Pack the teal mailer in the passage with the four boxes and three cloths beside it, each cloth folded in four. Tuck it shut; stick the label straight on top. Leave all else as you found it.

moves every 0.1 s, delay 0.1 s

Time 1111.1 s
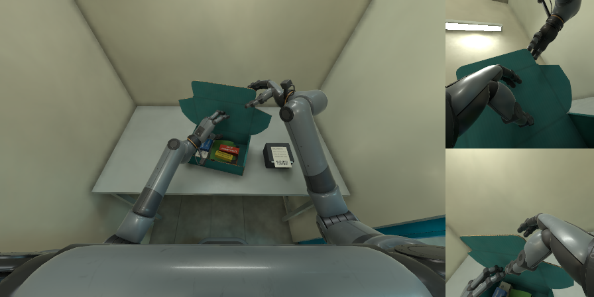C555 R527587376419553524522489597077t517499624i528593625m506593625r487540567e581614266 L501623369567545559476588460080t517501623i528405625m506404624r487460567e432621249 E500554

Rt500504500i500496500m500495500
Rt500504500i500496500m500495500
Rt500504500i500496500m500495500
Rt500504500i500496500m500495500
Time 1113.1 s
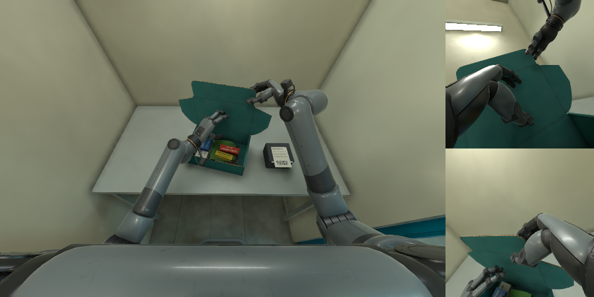C555 R527587376419553525522489597023t517524624i525564625m506563625r487540567e581614266 L501623369567545559476588460080t517501623i528405625m506404624r487460567e432621249 E500554

Rt500506500i499494500m500494500
Rt500506500i499494500m500494500
Rt500506500i499493500m500494500
Rt500506499
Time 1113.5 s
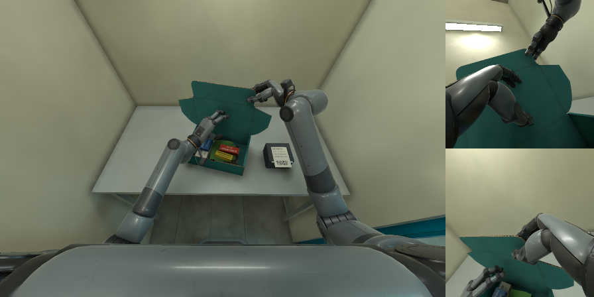C555 R527587376419553525522489597009t517531624i524557625m506556625r487540567e581614266 L501623369567545559476588460080t517501623i528405625m506404624r487460567e432621249 E500554

Rt500506499i500496499
Rt500506500
Rt501508498i499494498m500495498r500500499
Rt502518493i499488495m500489494r500500497
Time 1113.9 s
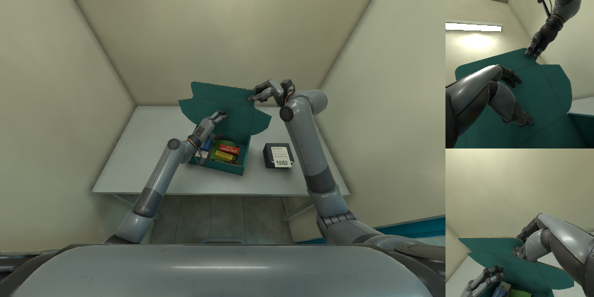C555 R527587376419553525522489597000t517536624i524553625m506552625r487540567e581614266 L501623369567545559476588460080t517501623i528405625m506404624r487460567e432621249 E500554

Rt504528486i498482492m500484490
Rt504529486i499482492r500500497
Rt504530486r500500497
Rr500500497
Rr500500497
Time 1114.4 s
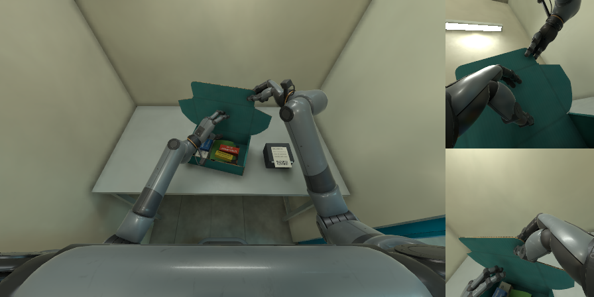C555 R527587376419553525522489597000t516537623i524551625m506550624r487540563e581614266 L501623369567545559476588460080t517501623i528405625m506404624r487460567e432621249 E500554

R500500498504500499500r500500497
R499501496511500498500
R499501494516500496500m500486492r500501497
R498502493518500495500
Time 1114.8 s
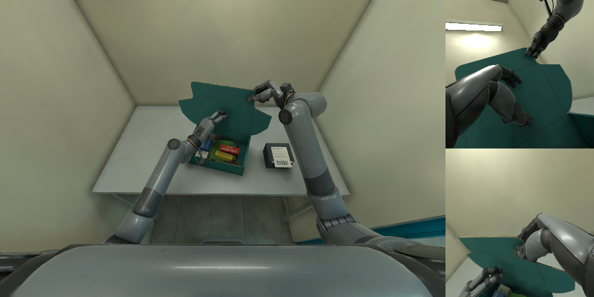C555 R527587375419552529522482596000t516537623i524551625m506550624r487540559e580615263 L501623369567545559476588460080t517501623i528405625m506404624r487460567e432621249 E500554

R498503492518500495500
R498504491517500496500i498481491r500501499
R498505492517500496500
R498507492518500496500
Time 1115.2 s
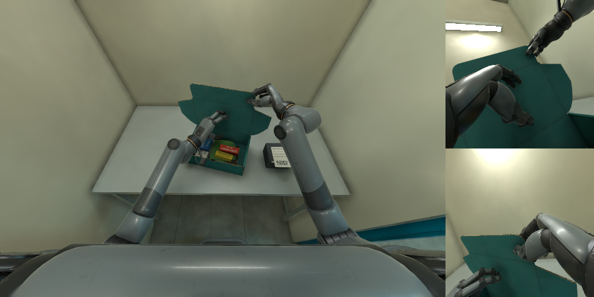C555 R526587372423548542521456588000t518538623i524552625m506549624r487542557e580618254 L501623369567545559476588460080t517501623i528405625m506404624r487460567e432621249 E500554

R498508492518500495500
R498509492518500495500t502528487i498478490m500488493r500501500
R499509495513499496500
hold
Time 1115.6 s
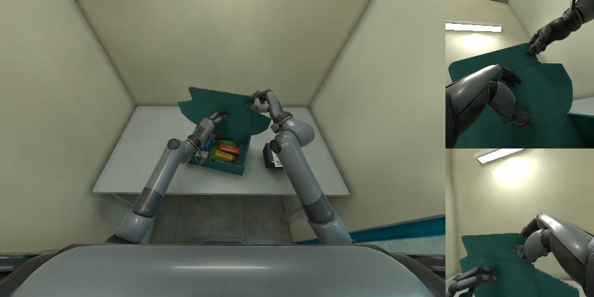C555 R525588369425539554517433573000t519538623i524554626m506548624r486542557e581619247 L501623369567545559476588460080t517501623i528405625m506404624r487460567e432621249 E500554

R501507503501500499500
hold
hold
Rt501527487i498476490m500490494
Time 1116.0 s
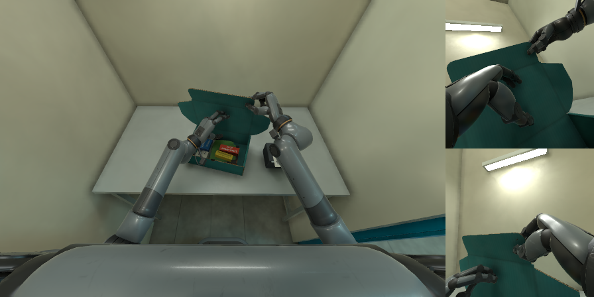C554 R525588368425537555516429569000t519538623i524554626m506548624r486543557e583618246 L501623369567545559476588460080t517501623i528405625m506404624r487460567e432621249 E500554

R501508503
R501509502501500499500
R501511502502501499500
R501512501504501499500
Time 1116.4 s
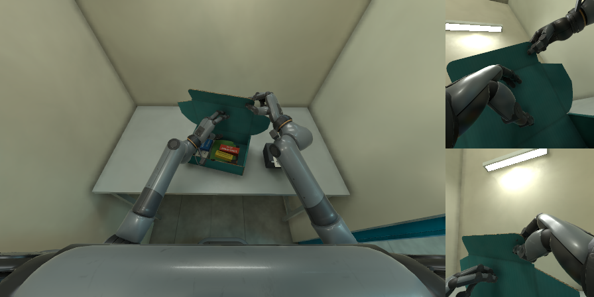C554 R525589368425537555516429568000t519538623i524553626m506548624r486543557e584618246 L501623369567545559476588460080t517501623i528405625m506404624r487460567e432621250 E500554

R501513501505500498500
R500514501507500497500
R501515501507501497500t500527488
R501514502505501498500t502528487i498479491m500487492
